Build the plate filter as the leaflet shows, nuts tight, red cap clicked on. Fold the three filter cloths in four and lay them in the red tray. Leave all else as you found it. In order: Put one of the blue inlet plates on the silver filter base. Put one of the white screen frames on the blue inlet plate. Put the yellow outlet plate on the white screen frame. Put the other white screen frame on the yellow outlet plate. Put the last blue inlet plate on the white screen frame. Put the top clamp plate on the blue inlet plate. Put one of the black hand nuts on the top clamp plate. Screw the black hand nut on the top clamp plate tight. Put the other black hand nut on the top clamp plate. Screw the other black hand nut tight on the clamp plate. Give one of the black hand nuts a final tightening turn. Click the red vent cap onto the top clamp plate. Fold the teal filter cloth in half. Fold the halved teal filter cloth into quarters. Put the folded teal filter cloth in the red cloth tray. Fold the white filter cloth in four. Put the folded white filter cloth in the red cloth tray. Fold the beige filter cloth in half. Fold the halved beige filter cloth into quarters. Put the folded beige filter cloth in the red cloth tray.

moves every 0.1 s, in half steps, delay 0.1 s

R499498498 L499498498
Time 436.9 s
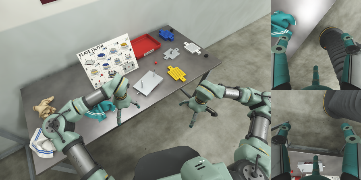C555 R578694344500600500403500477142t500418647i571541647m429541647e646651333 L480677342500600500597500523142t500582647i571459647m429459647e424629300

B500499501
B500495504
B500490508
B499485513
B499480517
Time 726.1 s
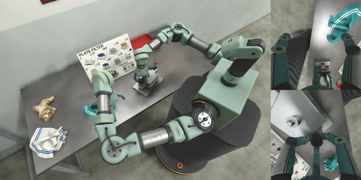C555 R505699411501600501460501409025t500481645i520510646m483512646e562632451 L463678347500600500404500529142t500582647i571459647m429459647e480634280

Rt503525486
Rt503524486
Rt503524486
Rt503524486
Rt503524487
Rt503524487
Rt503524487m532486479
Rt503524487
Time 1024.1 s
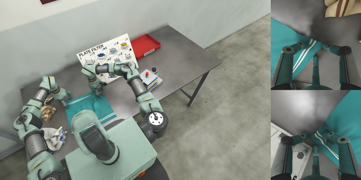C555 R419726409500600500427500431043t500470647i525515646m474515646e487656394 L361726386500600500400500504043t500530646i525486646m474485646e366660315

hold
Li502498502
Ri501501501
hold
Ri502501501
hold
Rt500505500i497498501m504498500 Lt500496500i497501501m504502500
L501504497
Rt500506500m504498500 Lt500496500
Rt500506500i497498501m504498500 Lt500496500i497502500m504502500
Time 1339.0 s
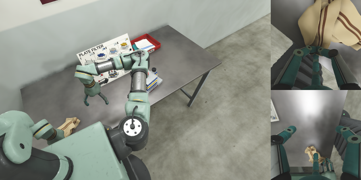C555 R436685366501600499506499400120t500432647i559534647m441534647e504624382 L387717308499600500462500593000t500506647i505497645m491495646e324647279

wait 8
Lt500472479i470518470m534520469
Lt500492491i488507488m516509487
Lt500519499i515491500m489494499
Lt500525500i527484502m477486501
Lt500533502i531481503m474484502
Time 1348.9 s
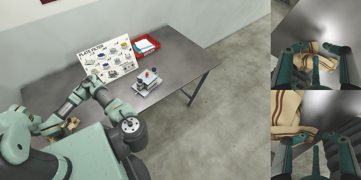C555 R397715310499600500578501437044t500470647i526515646m474515647e444644360 L348714328500600500456500590044t500530646i526485646m474485646e317637267

R498518494500494500500 L478518483500496500500
R496524495 L482526486500496500500
R496528495500496500500 L491532488500496500500
R494530496 L507536491
R494530496500498500500 L519536493501498502500
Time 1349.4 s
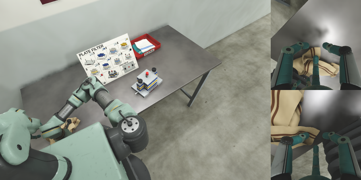C555 R396719309500600500580500439044t500470647i526515646m474515647e443646359 L344719325500600500454500589044t500530646i526485646m474485646e316638264

R496528495 L526530495
R499524496 L528524496
R499516496 L526514496
R499510498 L523510498500500500500
L516504498
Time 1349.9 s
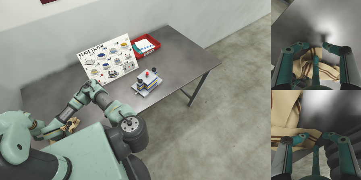C555 R394725308500600500580500440044t500470647i526515646m474515647e442650357 L349725324500600500453500588044t500530646i526485646m474485646e318643266

hold
hold
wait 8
R502502499 L504500499
R502504499 L504502499
R504508499 L504506499
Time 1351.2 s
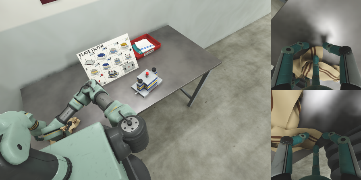C555 R394725308500600500580500440044t500470647i526515646m474515647e442650357 L350725324500600500453500588044t500530646i526485646m474485646e318644266

R504508499 L502508499
R504510499 L502508499
R504510499 L502508499
R504512499 Lm499500501
R504510500
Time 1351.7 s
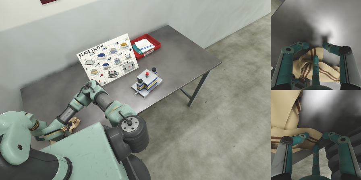C555 R394726308499600500580501440043t500470646i526515646m475515646e442651357 L350726325500600500453500588044t500530646i526485646m475485646e318644266

R503508501
R503506501
Ri500500501m498500501 Lm498500502
L501504497i499500501
Rt500499501
hold
Ri501500501
Rt500498501 Lm497500501
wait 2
Rt500505500i496497500m504497500 Lt500495500i495503500m503503501
R504506500 Lm504503500
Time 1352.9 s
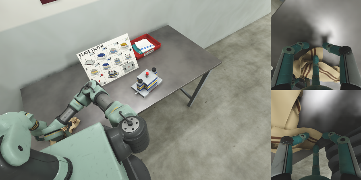C555 R394726308500600500580501440043t500471647i526515647m475515647e442651356 L350726325500600500453500588044t500530646i526485647m475485646e318644266

Rt500505500i495497500
Rt500505500i495497500m504497500 L502504499t500495500i495503500m504502500
Rt500504500i496497500m504498500
Rt500504500i496497500m504498500 Lt500495500i496503500m503502501
Rt500504500i496497500m504498500 Lt500495500i496503500m503502501
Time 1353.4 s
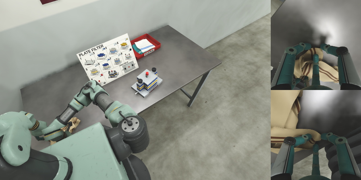C555 R394726308500600500580501440029t500479646i520512647m480511646e442651357 L350726325500600500453500588029t500522646i519489647m480488646e318644266

Ri496498500m504498500 Lt500495500i496503500m503502501
Rt500503501i496498500m504498500 L503504497t500495500i496502500m503502501
Rt500503501i496498500m504498500 Lt500495500i496502500m503502501
Rt500503500i496498500m504498500 Lt500495500i496502500m503502501
Rt500504500i496498500m504498500 Lt500495500i496502500m503502501
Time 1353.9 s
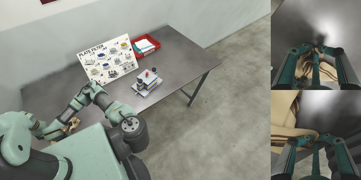C555 R394726308499600500580501440017t500485646i515509646m485509646e442651357 L350726325500600500453500588015t500514646i514492647m486492646e318644266

Rt500503501i496498500m504498500 L501504497t500495500i496502500m503502501
Rt500503501i496498500m504498500 Lt500495500i496502500m503502501
Rt500503501i496498500m504498500 Lt500495500i496502500m503502501
Rt500503501i496497500m504498500 Lt500495500i496502500m503502501
Rt500500501i496497500m504497500 Lt500494500i495503500m499500501
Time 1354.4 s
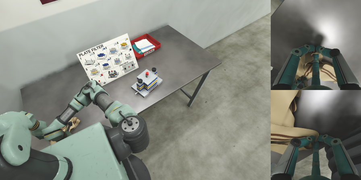C555 R394726308499600500580501440007t500490646i511507647m490506647e442651357 L350726325500600501453500588005t500508647i510494647m491494647e318644266

Rt500499500i495496500m505497500 Lt500495499i494503499m499500500
Ri499499499m506496499 Lt500498499i493504499
Rm507496499 Li493504498
Rm508496498 Li494504499
Ri497499498m504498498 Lt500497498i497502498m502500499
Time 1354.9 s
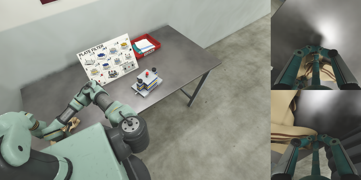C555 R394726308500600500580500440007t500488647i512506648m492504648e442651357 L350726325500600500453499588002t500507648i506496648m489494647e318644266

Rt500505498i492496496m507496496 Lt500493497i494504496m507503497
Rt500508496i487494494m511494493 Lt500490495i490506493m511505494
Rt500509496i486493493m513493492 Lt500489495i488507493m512506494
R503508503
Rt500508496 L503506497i488507493
hold
Rt500513493i480490488m520489487 Lt500485491i481511487m519510489
R503506503t500523485i469484475m531482474 Lt500475483i470518474m530517477
Rt500530478i462480464m538478462 L503504497t500468475i463522461m537521465
hold
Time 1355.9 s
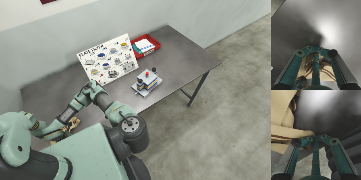C555 R394726308500600500580500440003t500491646i510504646m493504647e442651357 L350726325500600501453499588000t500505647i505496647m489494646e318644266

hold
hold
R503502501t500528479
R503498501 L505498496
R503494503 L505494496
R503488503 L505488496
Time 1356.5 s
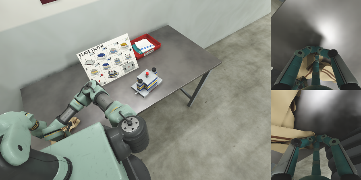C555 R394726308500600500580500440001t500492645i509504646m495505646e442651357 L350726325500600500453500588000t500505647i504496647m489494646e318644266

R503482503 L505482496
R503476501 L506474498
R505470502 L505470496
R503466503 L505466496
R504464505 L507464495
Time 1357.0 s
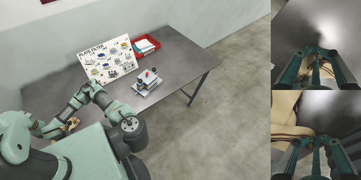C555 R394723309500600500580500440001t500492645i509504646m495505646e442648358 L350723324500600500453500588000t500505647i504496647m489494646e317642265

R501462504 L507462495
R503462503 L507460495
R501460504 L505460496
R501466504 L505464496
R503476503
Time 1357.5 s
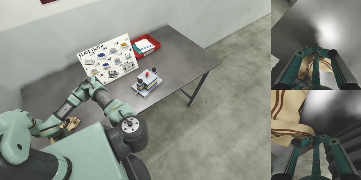C555 R394716310500600500580500440001t500492645i509504646m495505646e442643359 L351716323500600500453500588000t500505647i504496647m489494646e316638265

hold
hold
hold
hold
hold
